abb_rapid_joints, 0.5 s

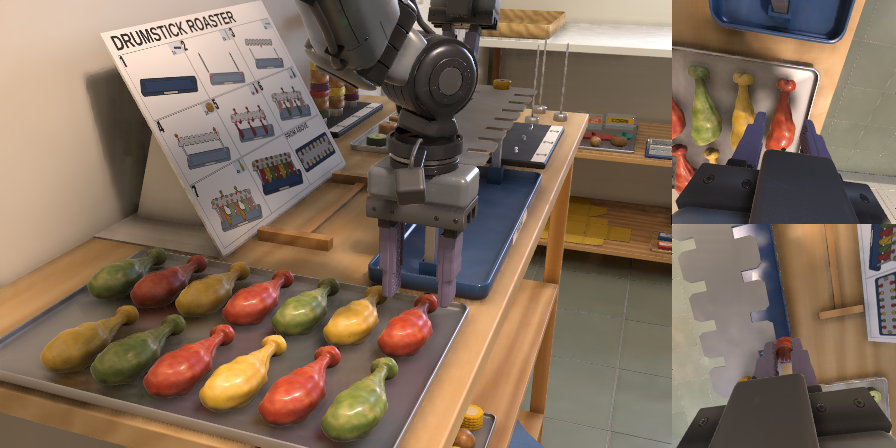R joints 58 74 -103 110 -43 -4 22, 297 -322 175, -4 34 -94, 99 10 -1, 21. L joints 18 39 -83 105 -49 -59 42, 166 137 56, 0 0 -100, -100 -6 0, 45. Torso joints 713. Base. Camera -89 808 397, 43 -83 -36, -89 -46 0
T_ROB_R: MoveAbsJ [57.6,73.8,-102.8,110.1,-42.5,-3.6,21.7], vmax, fine, tool0;
T_ROB_R: g_MoveTo 20.7;
T_ROB_L: MoveAbsJ [18.2,39.0,-83.1,105.4,-48.6,-59.2,41.9], vmax, fine, tool0;
T_ROB_L: g_MoveTo 45.3;
Set_torso [712.6];
Set_base [0.0,0.0,0.0];

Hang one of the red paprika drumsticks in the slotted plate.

T_ROB_R: MoveAbsJ [56.7,75.3,-103.1,111.9,-41.7,-4.5,21.3], vmax, fine, tool0;
T_ROB_R: g_MoveTo 17.4;
T_ROB_L: MoveAbsJ [18.4,38.0,-84.5,102.8,-45.2,-58.3,39.3], vmax, fine, tool0;
T_ROB_L: g_MoveTo 41.3;
Set_base [-0.1,-0.2,0.0];
